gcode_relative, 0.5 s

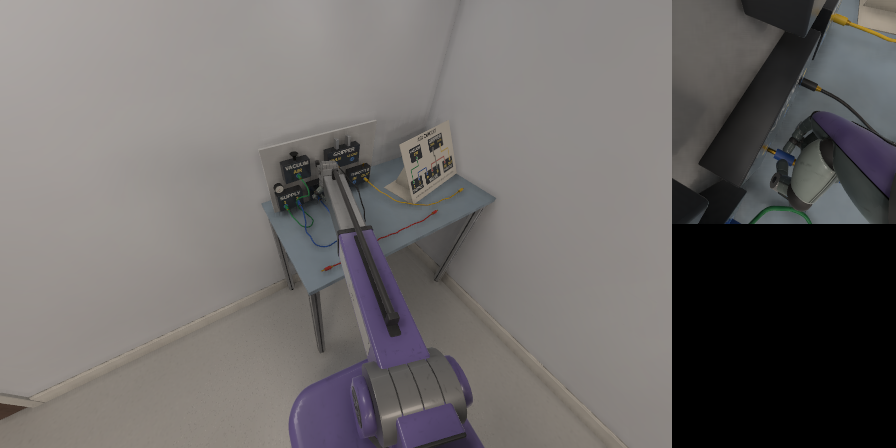R 868 -94 47, 26 60 -75, 15 -80 -59, 0, tips 18 35 105, 19 58 103, 7 33 70, -8 29 64, -17 31 56. Base. Camera 32 141 775, 65 -26 -72, -37 -93 0

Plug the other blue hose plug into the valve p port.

G91 G1 X8.1 Y1.2 Z0.3 A0.0 B0.0 C0.0 S0.4
M100 (thumb) 0.9 9.4 -6.5
M100 (index) 2.1 -7.3 -7.0
